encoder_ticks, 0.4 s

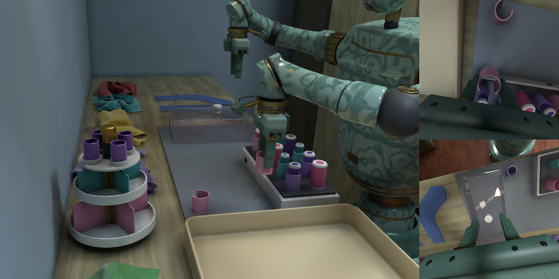R joints 105 72 -71 117 154 -139 -78, 427 -349 1022, 0 0 -100, 4 100 0, 45. L joints 100 36 -85 102 126 -115 97, 515 152 923, 2 0 -100, -11 -99 0, 43. Torso joints 240. Base. Camera 908 1020 1331, -26 -90 -36, -96 26 4
3237,2862,1242,3375,3801,465,1166,45,3187,2456,1084,3204,3487,737,3156,43,240,0,0,2048

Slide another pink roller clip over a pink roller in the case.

3238,2862,1242,3375,3801,465,1166,45,3295,2528,1051,3399,3597,739,3309,32,240,0,0,2048
